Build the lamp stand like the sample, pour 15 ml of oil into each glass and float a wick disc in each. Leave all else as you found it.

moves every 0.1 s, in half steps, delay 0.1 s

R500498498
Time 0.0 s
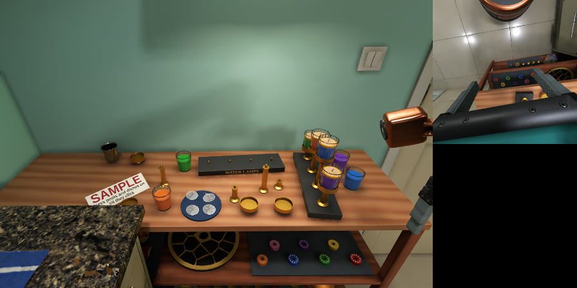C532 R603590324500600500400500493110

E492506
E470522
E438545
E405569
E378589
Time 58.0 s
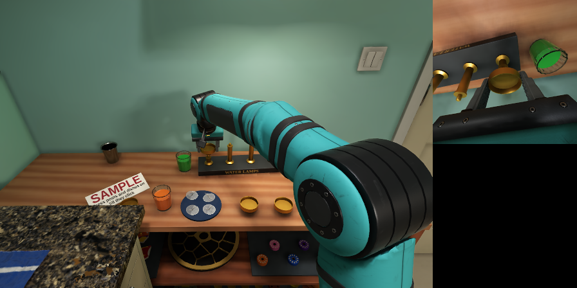C532 R491629451498594534400500495059

R502516498
R502512498
hold
hold
hold
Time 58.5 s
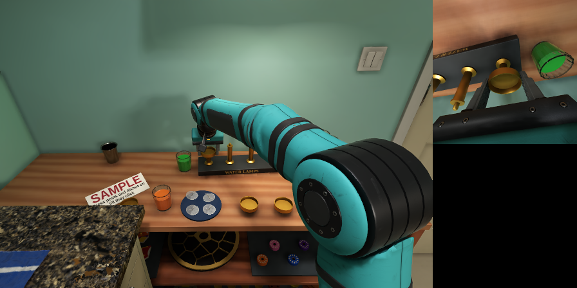C532 R491632451498594535400500494059

hold
R502510500
R502516500
R502522500
R502524502
R502528502
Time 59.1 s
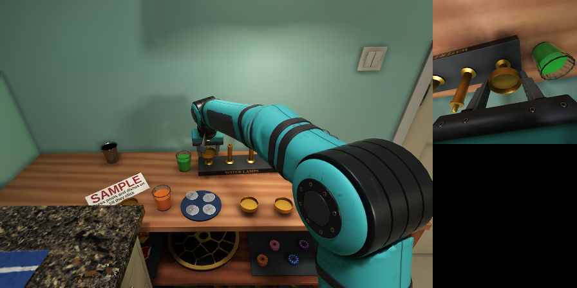C532 R491633451498594535400500494059

R502532502
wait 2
R500522500
R500512500
R500502498
R502494498
R502492498
hold
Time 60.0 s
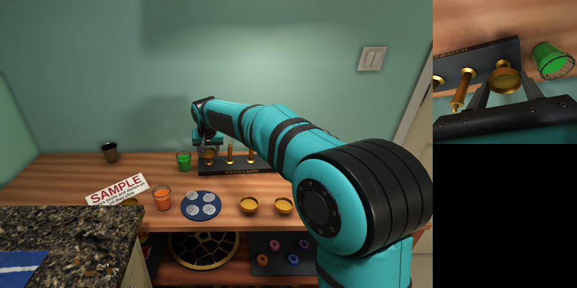C532 R491633451498594534400500494059

hold
R502492498502500500520
hold
hold
hold
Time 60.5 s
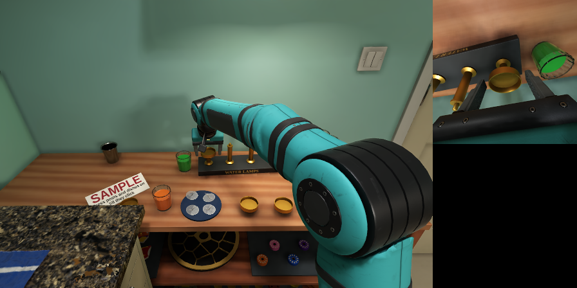C532 R491632451498594535400500494079

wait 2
R502482496
R500464492
R495444484
R487436473498500500500
R470438456496500500500
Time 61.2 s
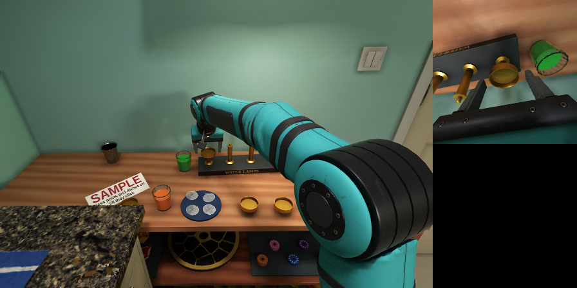C532 R491628450498594535400500494079

R451446439492502500500
R428460424490502499500
R412472413490502501500
R404482405488502501500
R402488403488504501500
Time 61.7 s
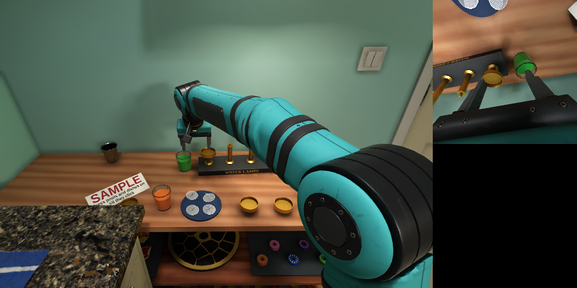C532 R481618439499595531400500495079

R402492402486504499500
R402496402488504500500
R403502403488502500500
R402510404488502502500
R404524406486502502500
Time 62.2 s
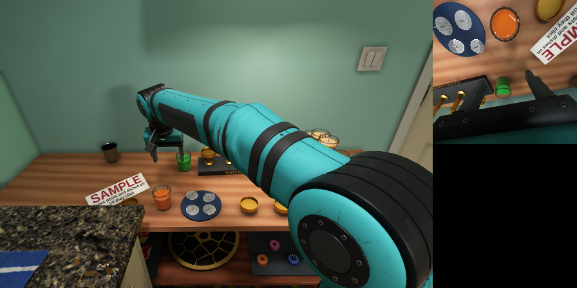C532 R458617416500598522400500498079

R406536406486502502500
R409550411488502500500
R415560415488502500500
R423566429490502500500
R436568444492502502500
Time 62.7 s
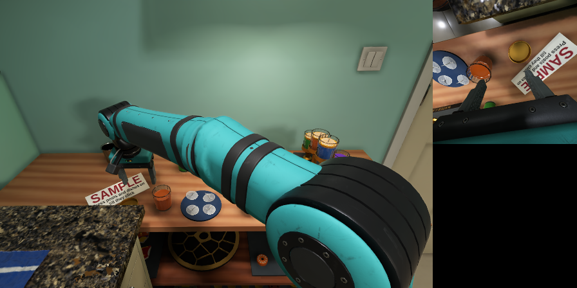C532 R437625397500599513400501500079

R456560466494502502500
R474546484
R490526496
R498510498
hold
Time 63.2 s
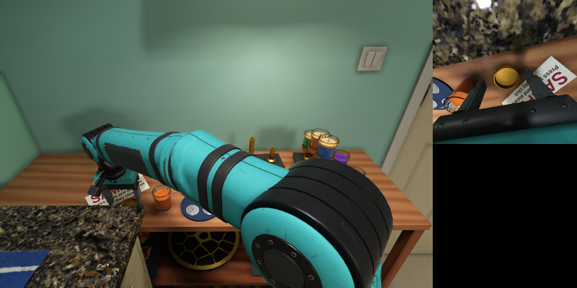C532 R428638390500600509400500501079

hold
R502506504
R502518508
R502532516
R502540520
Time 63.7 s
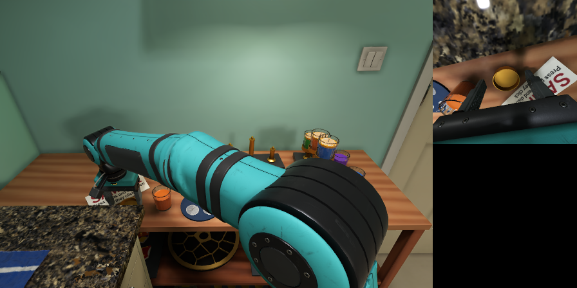C532 R427640391500600509400500501079

R502538518
R502528514
R502514508
hold
hold
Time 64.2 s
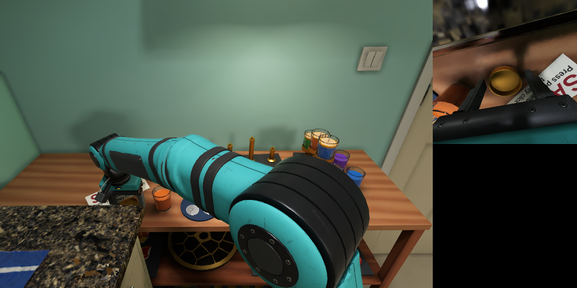C532 R428647394500600509400500501079

R502498498500500500466
hold
hold
hold
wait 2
R500482496
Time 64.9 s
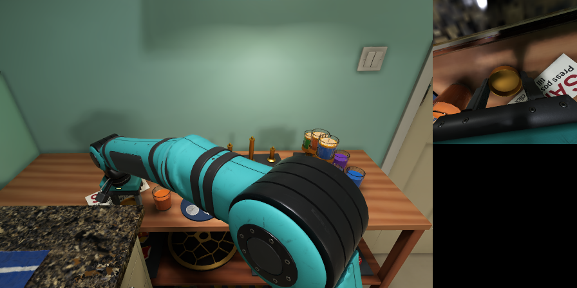C532 R428647394500600509400500501059

R502462492
R504432488
R508410488
R520402494
R534406506
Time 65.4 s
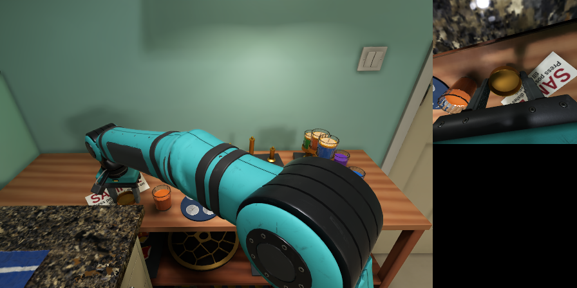C532 R428636393500600509400500501059

R556422526500498500500
R574436541
R592452560500498500500
R604464568500498500500
R610470574
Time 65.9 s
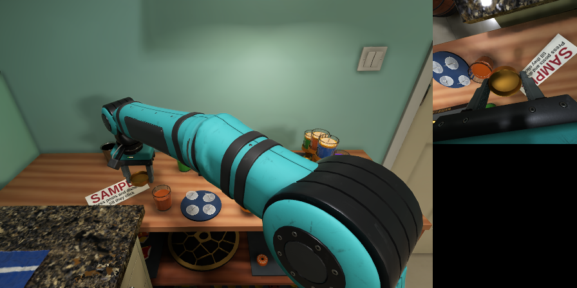C532 R440623399500600509400500500059

R612472577500498500500
R613472577
R613472577502498498500
R613472578502498498500
R613472576
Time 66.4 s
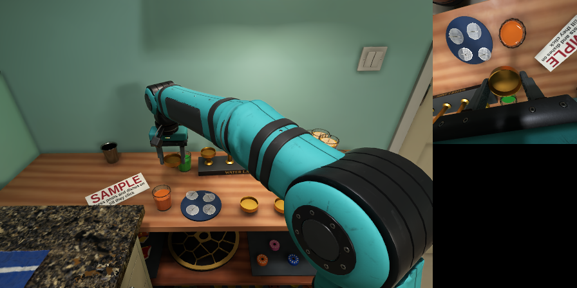C532 R466617418499600508400500498059

R612472576500498500500
R612472577500496500500
R612474577
R612474578
R611476576
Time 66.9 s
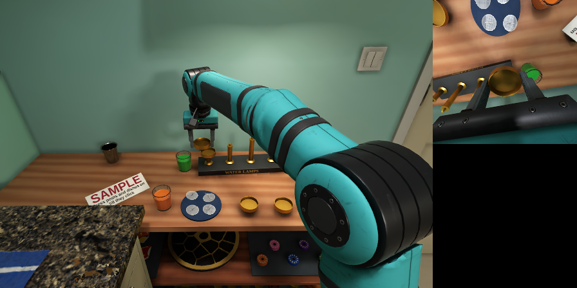C532 R489612435499600508400499496059

R609478575502498500500
R595490566
R580504554
R554514535500498498500
R533522520
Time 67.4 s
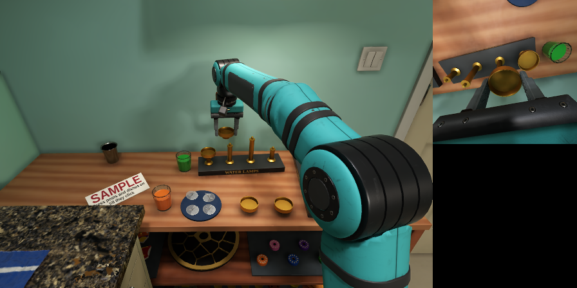C532 R510610449499600509400499495059

R514518507
hold
hold
hold
R502502498
R502510498
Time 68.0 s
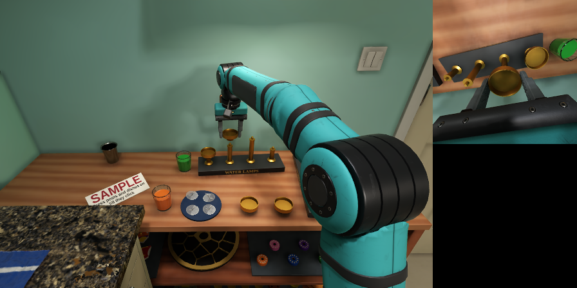C532 R513613451500600508400500494059

R502520498
R500524498
R500524498
R500522498
R502516498
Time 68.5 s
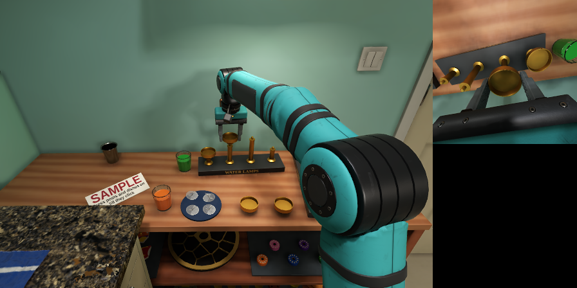C532 R513617451500600508400500494059

R502512498
hold
R502506498500500500500
hold
hold
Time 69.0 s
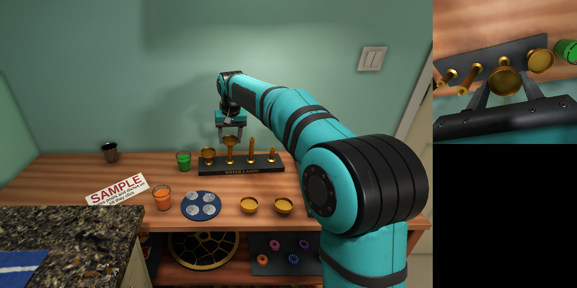C532 R513620451499600509400500494059

hold
R502510498
R502516498
R502522500
R502526500
R502530500
R502532500
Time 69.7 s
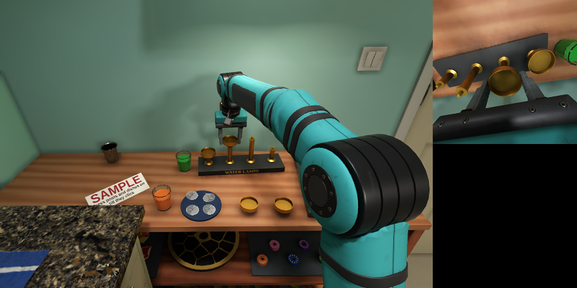C532 R513621451499600509400500494059

hold
hold
R502522500
R502512500
R502502498
R502494498
R502492498
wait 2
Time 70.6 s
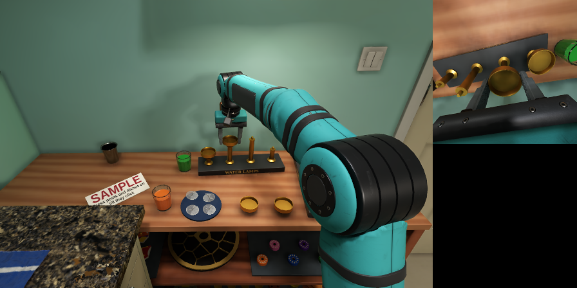C532 R513621451499600508400500494059

R502494496
hold
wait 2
R502496498500500500520
hold
hold
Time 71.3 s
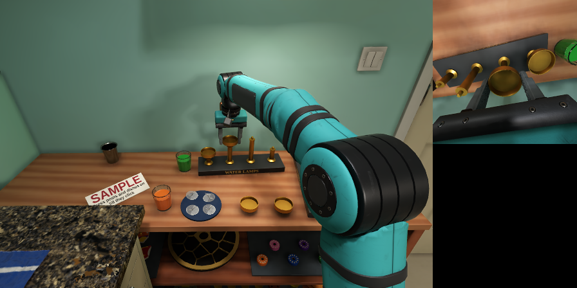C532 R513621451499600509400500494060

hold
hold
hold
R500480498
R502462496
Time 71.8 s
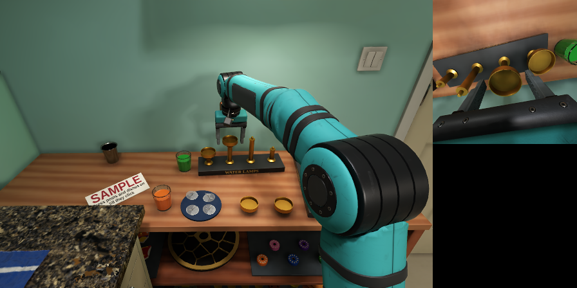C532 R513620451499600509400500494079

R505446490
R511444481
R522458467
R535478450500502500500
R550502431
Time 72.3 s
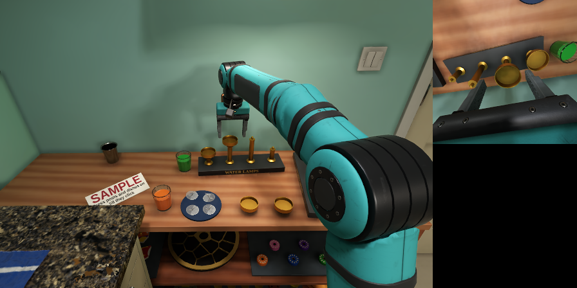C532 R514612448499600509400500494079

R561520413500504500500
R569534401
R571540395500504500500
R572542395
R574544395500504500500
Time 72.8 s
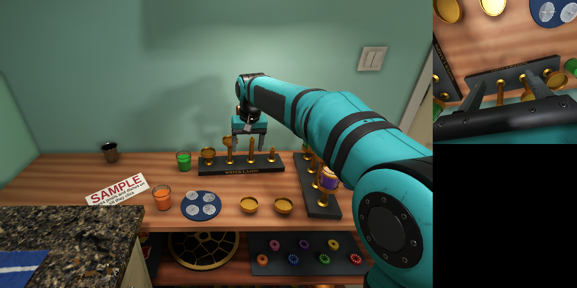C532 R528617428499600509400500497079

R573544394
R575544394500504500500
R574542393
R572544395
R565546405500502498500
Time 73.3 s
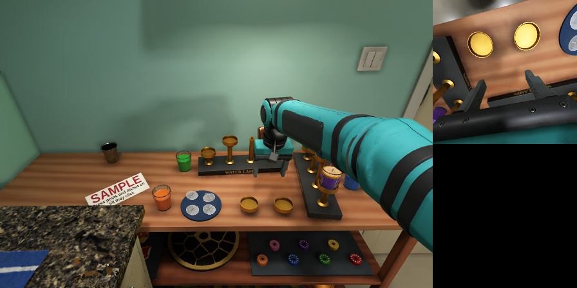C532 R544627406499600509400499499079

R555548418
R538546444
R522540468498502500500
R510526486
hold
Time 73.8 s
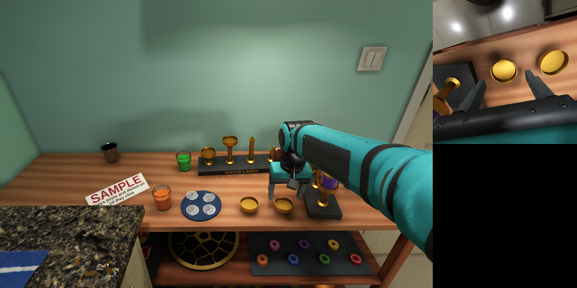C532 R553637393500600509400500500079

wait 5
R498498498
hold
hold
hold
R500506500
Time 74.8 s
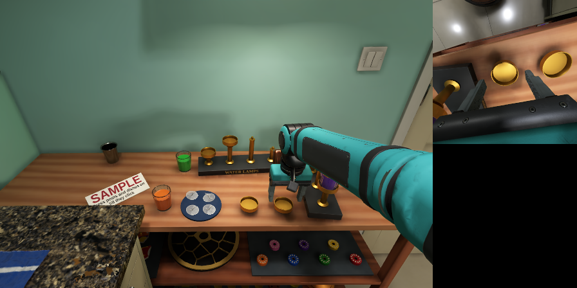C532 R553638392500600508400500501079

R500518500
R500532500
R500540500502500500500
R500538500
R500530500
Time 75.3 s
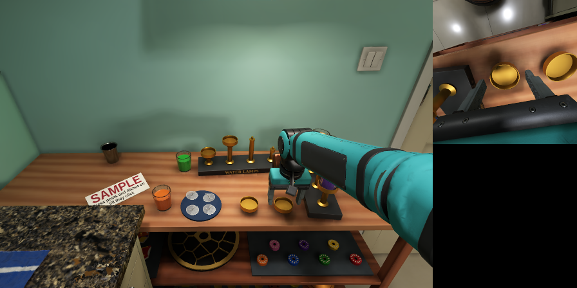C532 R553643393500600508400500501079

hold
R500508498
hold
R500500498500500500466
hold
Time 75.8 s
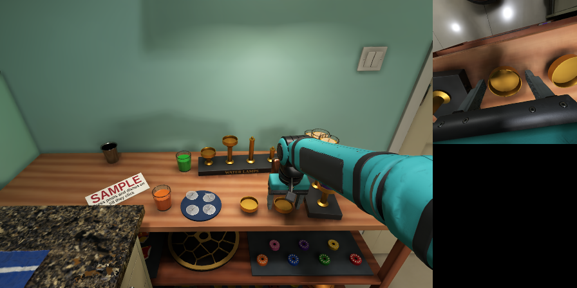C532 R553647393500600509400500501079

hold
hold
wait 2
R500480498
R500464500
R500444512
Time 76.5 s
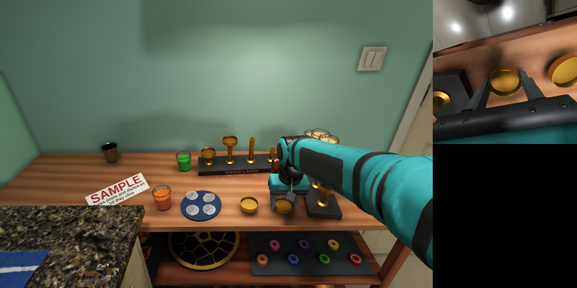C532 R553647393500600509400500501059

R500434528
R502432558500498500500
R502436582
R504442604500496500500
R504446616
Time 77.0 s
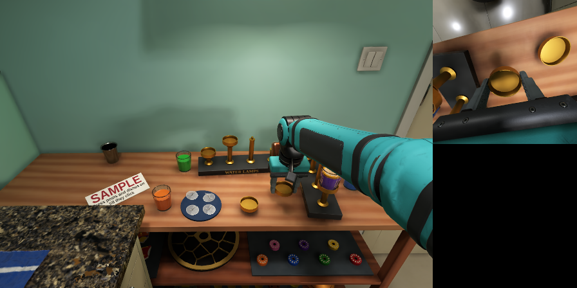C532 R553634401500600509400500500059

R503446622502496500500
R502448624502496500500
R504446624
R503448622500496500500
R503450618
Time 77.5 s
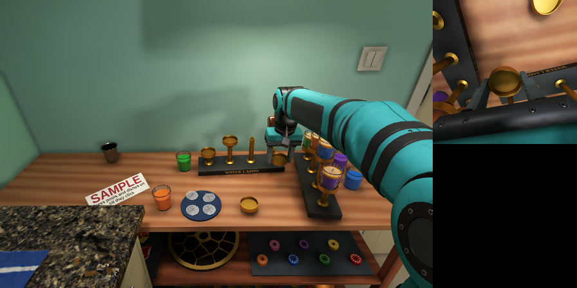C532 R554623427499600509400500497059

R502458610502496500500
R502472592
R503490570
R502508544
R501520524
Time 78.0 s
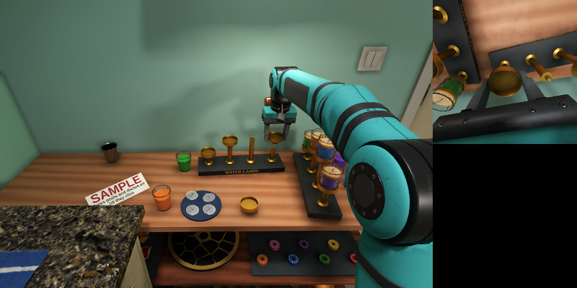C532 R555616449499600509400500495059

R500516508
R500508502
hold
hold
hold
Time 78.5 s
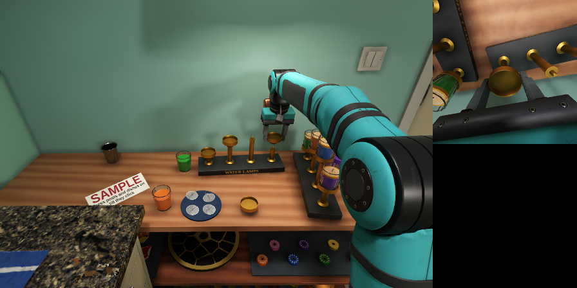C532 R555619453499600510400500495059

R500504498
R500512498
R500520498
R500524498498498500500
R500524498
R500522498
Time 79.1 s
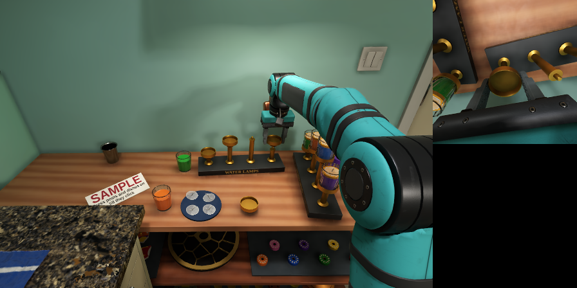C532 R555622453499600509400500495059

R500518498
R500512498
hold
hold
hold
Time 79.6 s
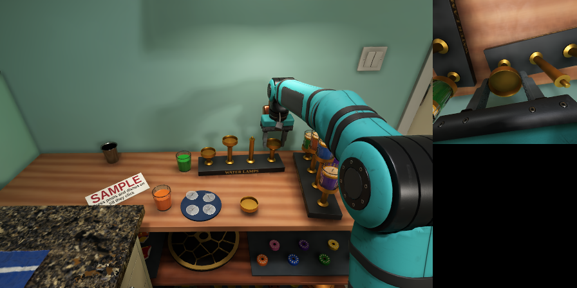C532 R555626453499600509400500494059

hold
R500510498
R500518498
R500522498
R500526500
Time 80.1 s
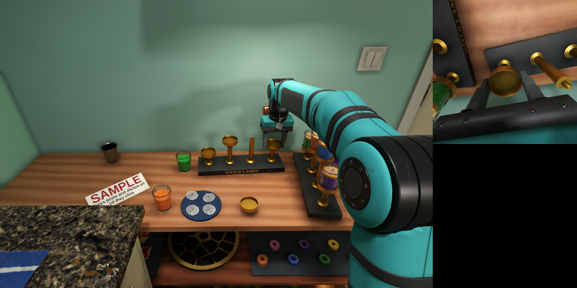C532 R555627453499600509400500494059

R500530500
R500532500
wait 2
R500522500
R500512498
R500502498
R500494498
R500492498
hold
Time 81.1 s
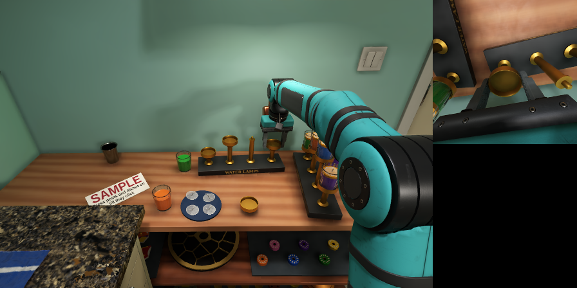C532 R555627453499600509400500494059

hold
R500492498502500500520
hold
hold
hold
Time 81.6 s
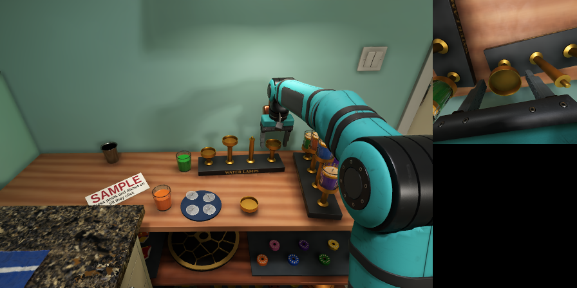C532 R555626453499600509400500494079

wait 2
R500484496
R498468494
R497450488
R493444480500502500500
R488452467
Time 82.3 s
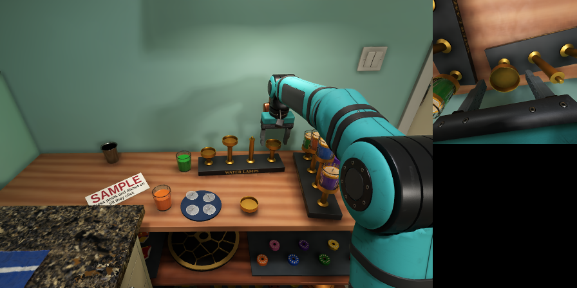C532 R555622453499600509400500494079

R479468453
R467492434500502500500
R458510416
R453524402500502500500
R449530394500504500500
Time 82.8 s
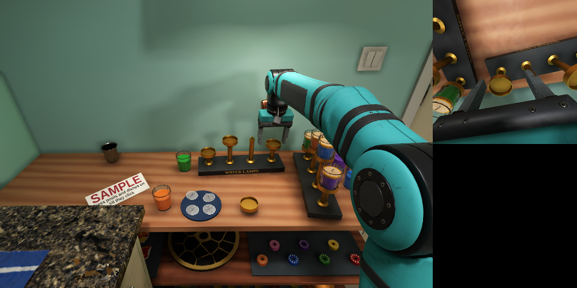C532 R551617444499600509400500495079

R447532390
R446534388
R445534386500502500500
R445534388498504500500
R445534389
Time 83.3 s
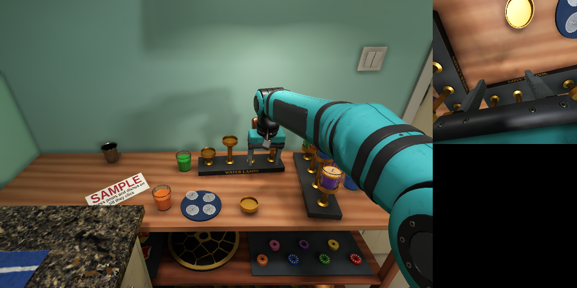C532 R539624421500600509400500497079

R448534393
R455538403500502500500
R463540422
R474540448500502502500
R486534470
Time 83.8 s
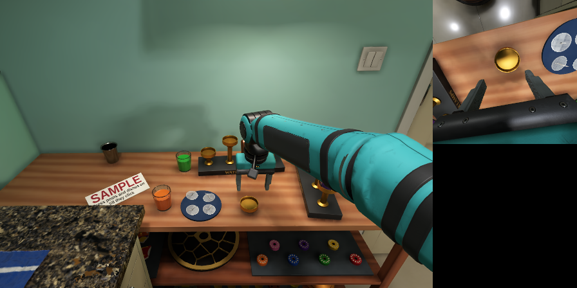C532 R528633397501600509400501500079

R494522486
hold
hold
hold
R500506500
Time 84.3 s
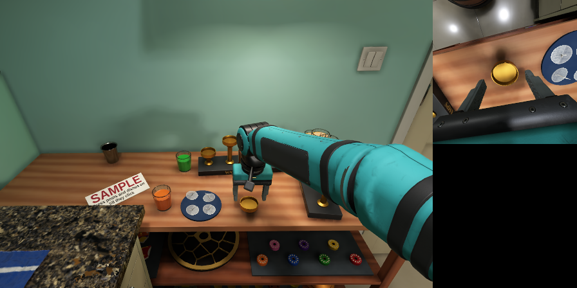C532 R526638394500600509400500500079

R500518500
R500532500
R502540500
R502538500
R502530500
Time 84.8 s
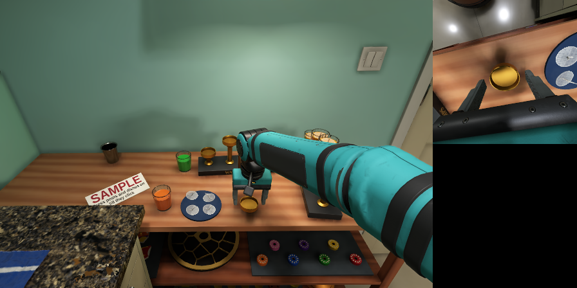C532 R526644394500600509400500500079

R500516500
hold
hold
R500498498500500500466
hold
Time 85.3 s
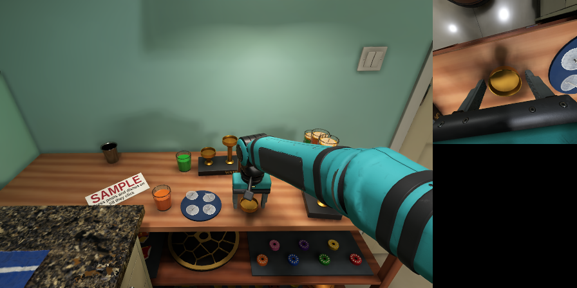C532 R526647394500600509400500500079

hold
hold
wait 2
R502484498
R502468500
R502446508
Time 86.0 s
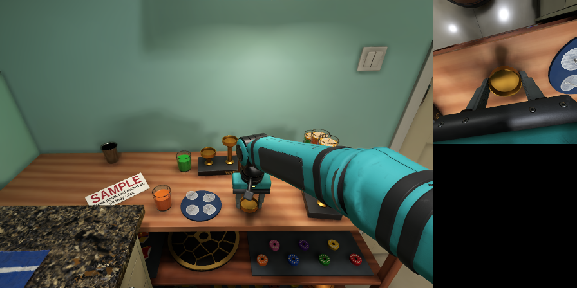C532 R526647394500600508400500500059

R504432522
R506424546
R510424568500498500500
R512426586
R514428596500496500500
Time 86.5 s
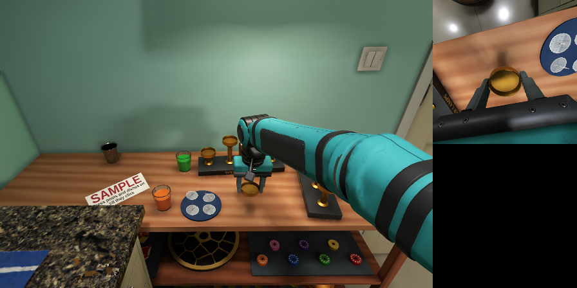C532 R526634401500600508400500500059

R515430602
R515430604502496500500
R516430604
R516430602
R515432602500498500500
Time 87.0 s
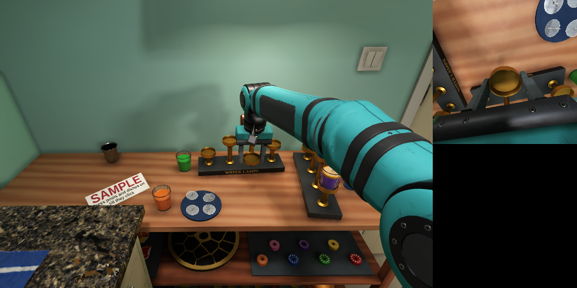C532 R529619423499600508400500497059

R515434602500496500500
R515440596
R513448585
R509466566502498500500
R508484550
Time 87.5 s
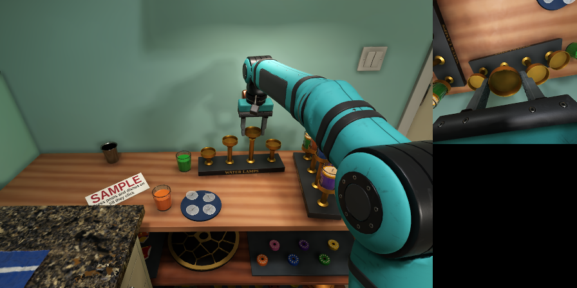C532 R533606444499600508400499496059

R505504532
R503516518
R502514508
R502506502
hold
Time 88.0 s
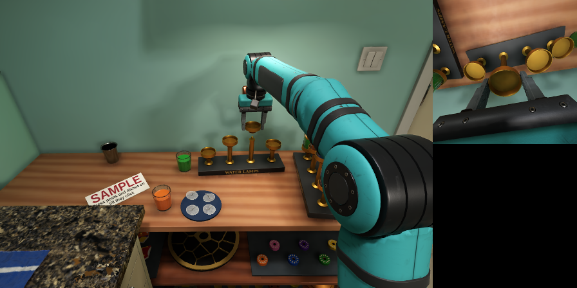C532 R533606452499600509400500495059

hold
hold
R500504498
R500512498
R502520496
R502524496
